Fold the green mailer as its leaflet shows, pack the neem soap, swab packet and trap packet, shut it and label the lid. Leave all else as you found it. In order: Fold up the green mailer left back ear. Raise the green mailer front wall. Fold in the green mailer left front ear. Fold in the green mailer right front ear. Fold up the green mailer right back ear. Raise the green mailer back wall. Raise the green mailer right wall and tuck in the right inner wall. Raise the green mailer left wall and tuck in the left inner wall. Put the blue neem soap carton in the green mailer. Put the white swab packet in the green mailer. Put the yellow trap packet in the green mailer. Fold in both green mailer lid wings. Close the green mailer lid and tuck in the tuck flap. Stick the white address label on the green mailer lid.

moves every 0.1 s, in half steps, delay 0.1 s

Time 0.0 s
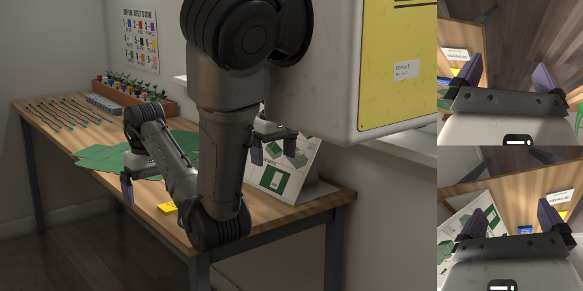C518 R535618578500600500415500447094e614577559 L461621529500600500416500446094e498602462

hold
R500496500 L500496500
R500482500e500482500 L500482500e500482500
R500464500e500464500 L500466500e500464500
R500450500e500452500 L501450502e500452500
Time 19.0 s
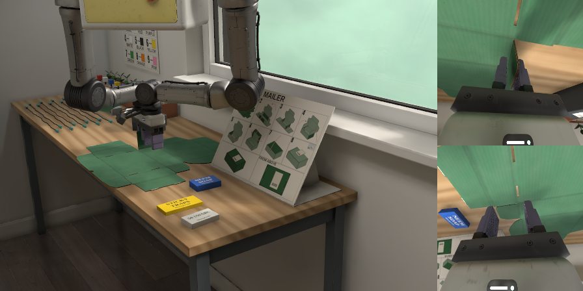C518 R445636671500600500447500585050e520583639 L429649733500600500446500584024e397588659

hold
hold
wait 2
L502502499
hold
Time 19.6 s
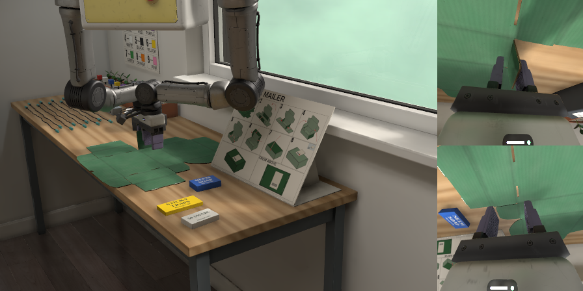C518 R445636671500600500447500585050e520583639 L429649733500600500446500584025e397588659

hold
hold
R488496513 L500480500
R477496528 L499460498500500500475
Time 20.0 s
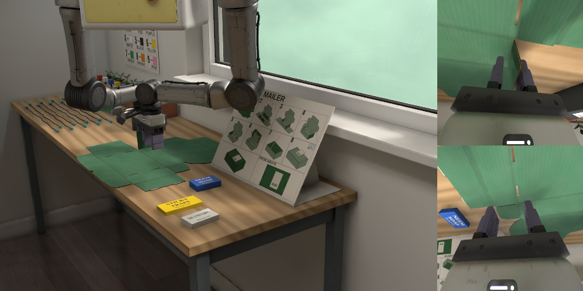C518 R445636671500600500447500584050e519583639 L430648733500600500446500584025e396588659

R467510543 L491440495
R466532545500498500500 L479436485
R477560528e460494518 L452454459
R491578510e472498505 L423480436
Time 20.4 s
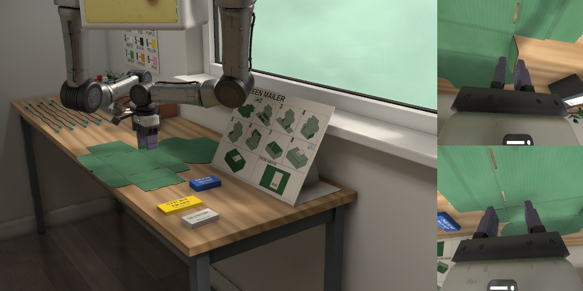C518 R438642680500600500446500584050e510582644 L425636729500600501446499584010e391588654

R499576496e479502495 L403498418
R500560496e481502495 L397502414
R500544500 L398502415
R501534502 L398502415
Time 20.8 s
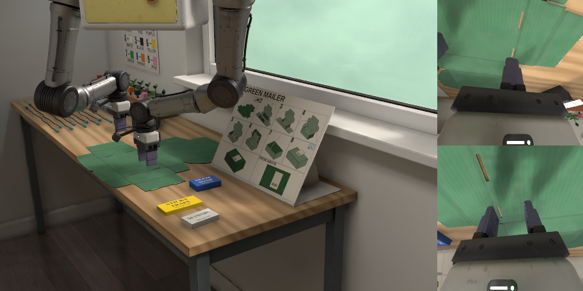C518 R438655679500600500446500584050e506582643 L405635712500600501446500584000e376584636

R500522500 L398502415e435458405
R499512498 L401506417501498497500
R502506499 L413522427506498489500
R502510499 L425544439515500477500
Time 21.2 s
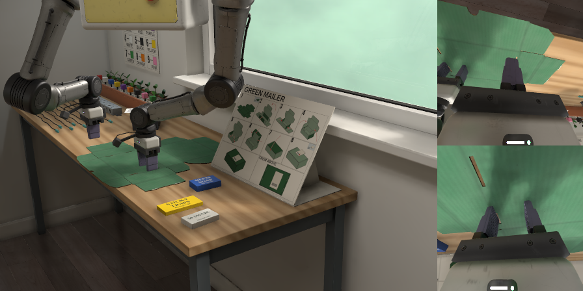C518 R438658679500600500446500584050e505582643 L385637695504600502446500584000e363575617

R502512499 L442562456521500466500
L459568471524500463500
R502514499 L470556484520500469500e485484484
L480540488515500479500e491492495
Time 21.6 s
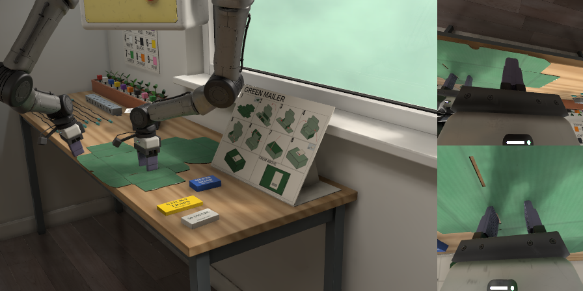C518 R438658679500600500446500584050e505582643 L376650688527595517446500584000e357567608

L491520495508500488500
hold
hold
hold
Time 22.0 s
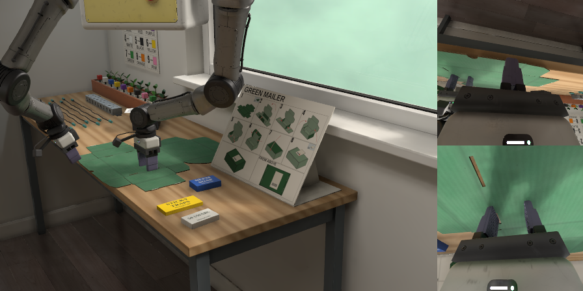C518 R438658679500600500446500584050e504582643 L375652687532593520446500584000e356567608

L494526500
L491550499
L496552501
L503538503
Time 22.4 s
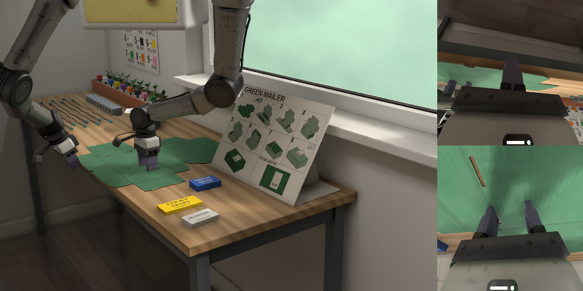C518 R438658679500600500446500584050e505582643 L374660687532593520446500584000e357569612

L512520508
L517504511
L514490509
L509480505
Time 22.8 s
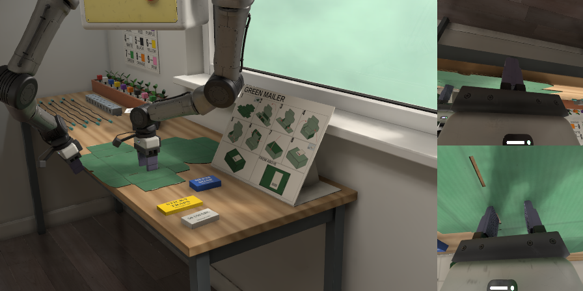C518 R438658679500600500446500584050e505582643 L376662689531593520446500584000e359571613

L508474503500498500500
L509470505e503496486
L511466506e503496486
L516464507e500496489
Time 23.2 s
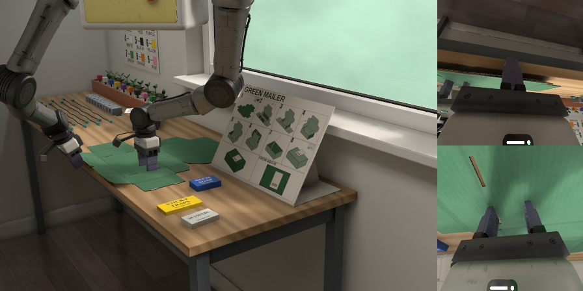C518 R438658680500600500447500585050e505582643 L377657690531593520445500584000e359570611

L519462510499500503500e502498493
L524462512496500506500e507502497
L531464518492502512500e514510508
L537466522489502515500e519518516
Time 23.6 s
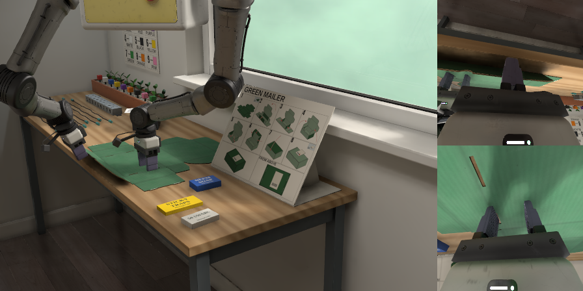C518 R438658680500600500447500585050e505582643 L381649692526595517446500584000e360570611

L543470526486500520500
L546476525485500523500
L550486528485500523500
L548494529485500523500
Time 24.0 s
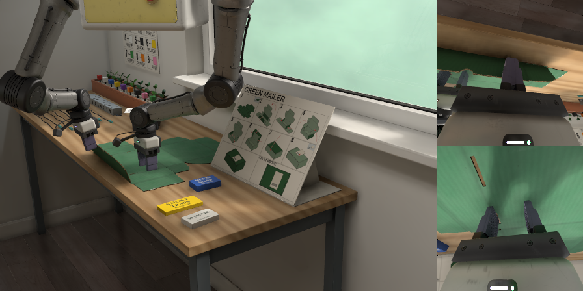C518 R438658680500600500447500585050e505582643 L389644697511599507446500584000e366576617

L546502529486500520500
L541508527491500514500
L534514521
L527518515499500503500
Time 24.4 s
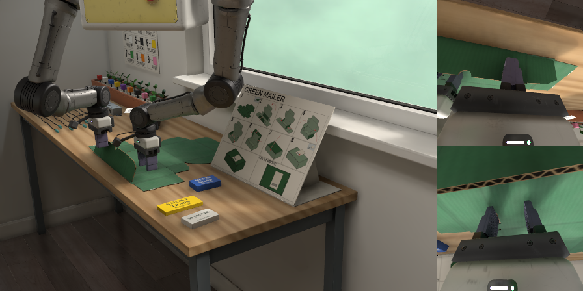C518 R438658680500600500447500585050e504582643 L397646702500600500446500584000e372581626

L518516508
hold
L493494494
L477480485
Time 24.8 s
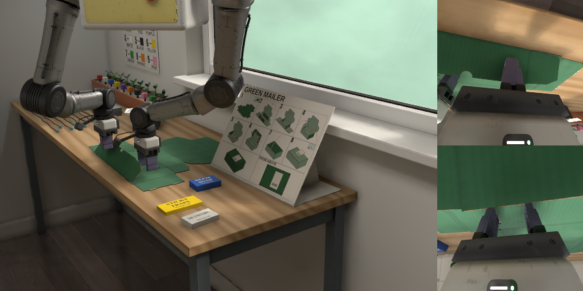C518 R438658680500600500447500585050e504582643 L399647703500600500446499584000e374582627

L457478474
L446484467499500498500
L440498474505500490500e463474461
L437508488512500480500
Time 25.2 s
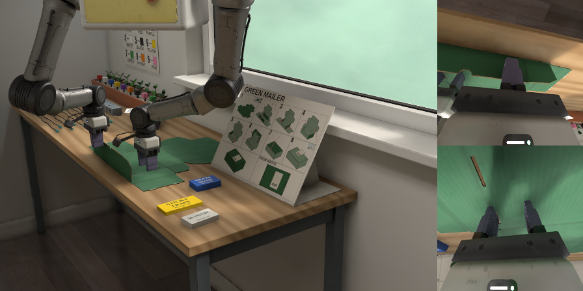C518 R438658680500600500447500584050e504582643 L389644698503600502446500584000e367578621

L436520508516500474500
L438524529519500471500
L448530555519498471500
L461532571518498474500
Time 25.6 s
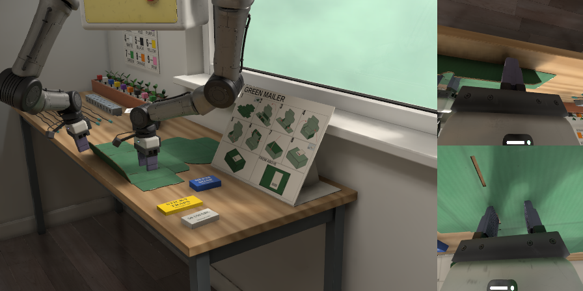C518 R438658680500600500446500584050e505582643 L376649703522597514446500584000e358574621

L474528570515500477500
L478522554512500482500
L488512529507500491500
hold
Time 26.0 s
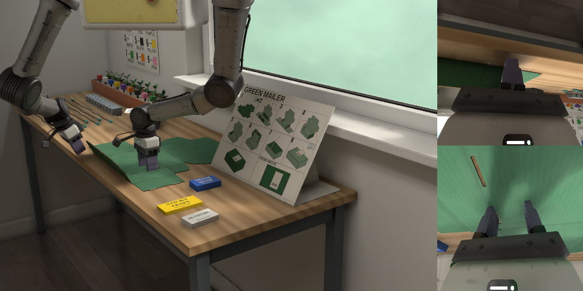C518 R438658680500600500446500584050e504582643 L372653715534591522446500584000e356575631

hold
hold
L499502498
L503502503e510506503
L522502524500504500500
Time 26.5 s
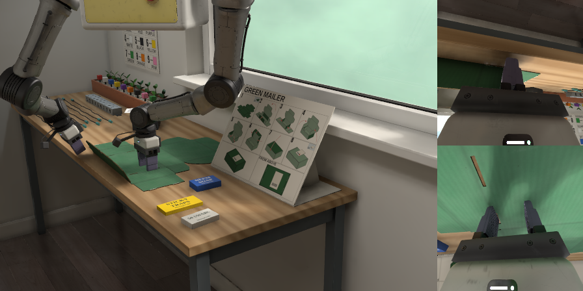C518 R438658680500600500446500584050e504582643 L372654715534591522446500584000e357576631

L543502543498506501500
L555502543495506504500
L559500524494502511500
L563498503490500519500
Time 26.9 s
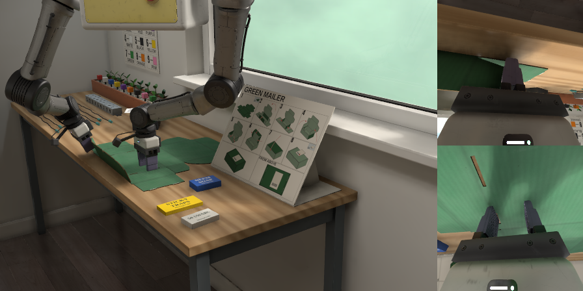C518 R438658680500600500446500584050e504582643 L382654723531593519448500586000e362579639

L567496491486500525500
L568494477483500528500e549520504
L567494467481500529500
L558496462481500529500
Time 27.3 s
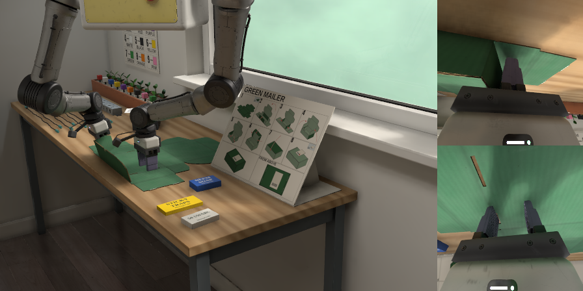C518 R438658680500600500446500584050e504582643 L396653719513599508448500586000e371583640

L545496461483500528500
L529496454490500519500
L517498446
L501502444
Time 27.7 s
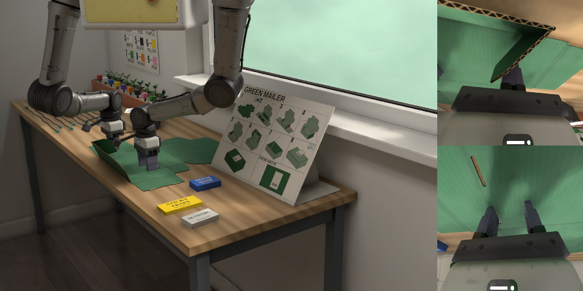C518 R438658680500600500446500584050e504582643 L403652710500600500448500586000e375584636

L492502447
L486502454
L485500467
L498500501
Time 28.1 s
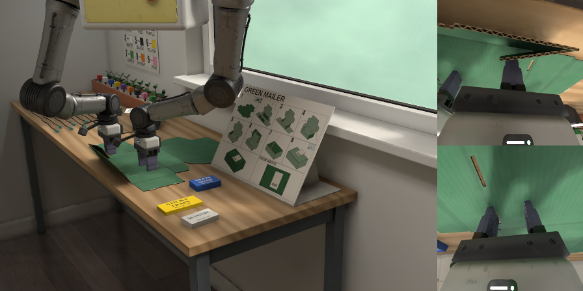C518 R438658680500600500446500584050e504582643 L401652701500600500448500586000e373582628

L512500536
L512500564e522516556
L498500572e516514563
L473500569e500506560
